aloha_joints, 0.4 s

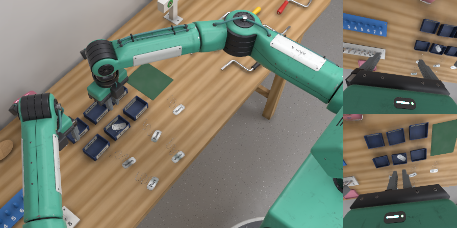R joints 91 2 -86 61 89 -95 58, 686 58 980, 0 -1 -100, 0 -100 1, 14. L joints 90 40 -81 82 -91 99 -138, 679 268 1003, 0 0 -100, 0 -100 0, 110. Torso joints 593. Camera 116 483 2043, 33 -40 -85, -78 -63 0
[1.571, 0.705, -1.410, 1.435, -1.595, 1.729, -2.414, 1.00, 1.596, 0.038, -1.501, 1.057, 1.553, -1.649, 1.015, 0.13, 0.593]

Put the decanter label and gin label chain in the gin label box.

done
